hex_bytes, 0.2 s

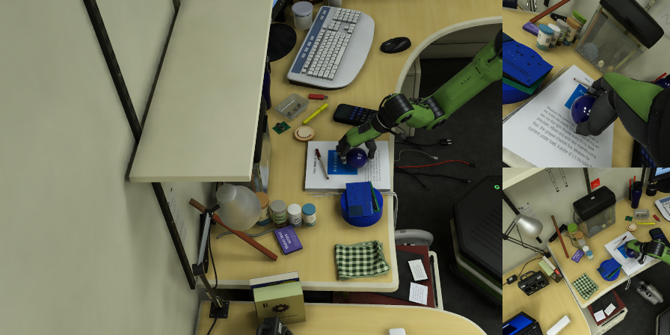R 158 1408 1280, -7 100 0, -100 -7 2, 60, tips 16 11 125, 22 85 125, 3 86 125, -13 81 121. Camera 1452, -9 74 67, 99 12 0

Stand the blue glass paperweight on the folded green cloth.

7FC80B75875B80479287D7F678683580185680E80081780D7F880D800
